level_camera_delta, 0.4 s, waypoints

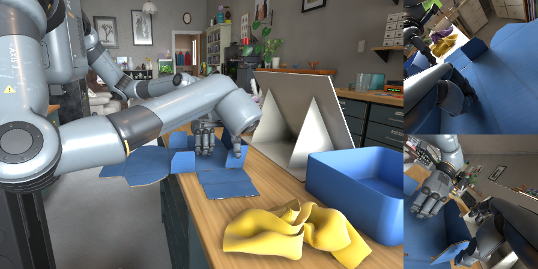R 105 206 675, 13 85 51, 22 -53 82, 83, tips 17 -3 124, 28 96 125, 6 97 125, -17 96 121. L -9 280 779, 0 100 -1, -22 1 98, 0, tips 13 -47 119, 23 -44 121, 6 -54 122, -13 -51 121. Base. Camera 1096, 0 27 96, 100 1 0

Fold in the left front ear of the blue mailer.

R495518519499506500501t500499500i500500500m500500500r500500500 L501511505501500501500t508475486i499515492m500508497r500500500 B500500500
